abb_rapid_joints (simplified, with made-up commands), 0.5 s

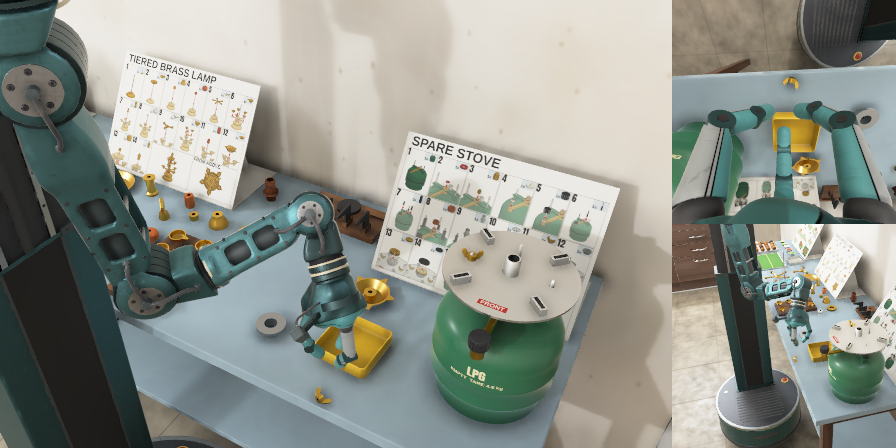R joints -45 5 109 -40 -101 -114, 360 187 121, 0 0 -100, -84 54 0, 27, tips 0 -22 152, 19 11 153, -19 11 153. Torso joints 743. Base. Camera 717 -436 928, -39 69 -61, 87 49 0
MoveAbsJ [-45.5,4.6,109.0,-39.8,-101.0,-114.0], v10, fine, tool0;
g_MoveTo 27.2;
Set_thumb [0.0,-21.9,152.2];
Set_index [19.2,11.1,152.8];
Set_middle [-18.8,10.8,152.8];
Set_torso [742.6];
Set_base [0.0,0.0,0.0];

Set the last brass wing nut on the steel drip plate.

MoveAbsJ [-45.1,0.8,98.2,-40.1,-96.3,-96.7], v200, fine, tool0;
Set_thumb [0.0,-22.0,152.1];
Set_index [18.9,11.5,152.9];
Set_middle [-18.4,10.2,152.5];
